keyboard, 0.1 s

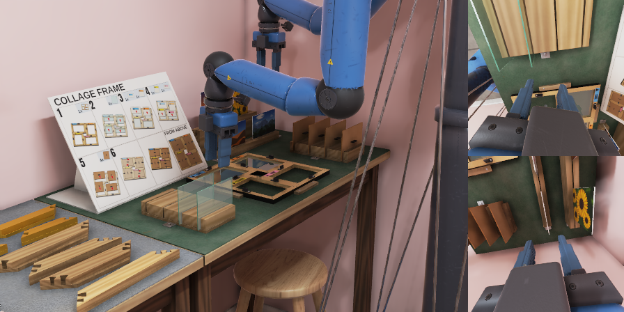R 106 385 2127, 0 100 0, -80 -1 59, 43. L -44 495 1562, -4 100 6, -59 -7 81, 44. Base. Camera 614, 0 30 95, 100 1 0

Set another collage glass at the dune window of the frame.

L> a6 r2 s14 k1 q4 l1
